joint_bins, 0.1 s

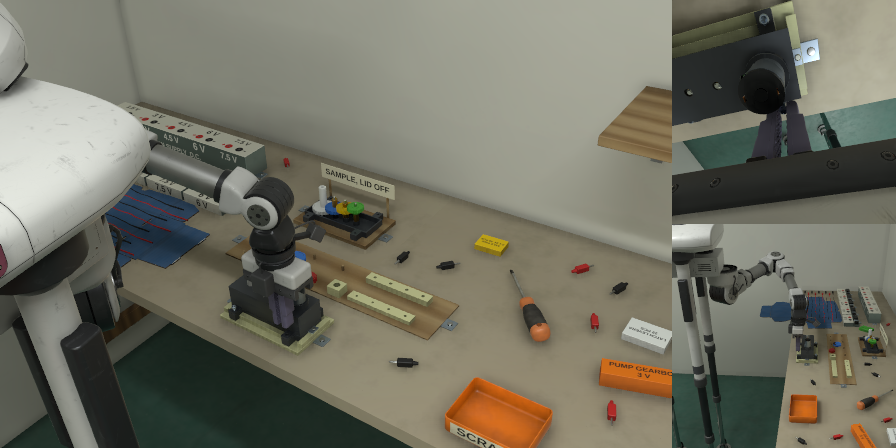R joints -53 101 101 136 90 74 107, 567 -75 65, 0 -1 -100, -14 -99 1, 8. Torso joints 643. Camera -229 -677 892, 72 44 -55, 49 -87 -6

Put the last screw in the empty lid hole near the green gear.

129 127 130 128 130 127 127 0 128
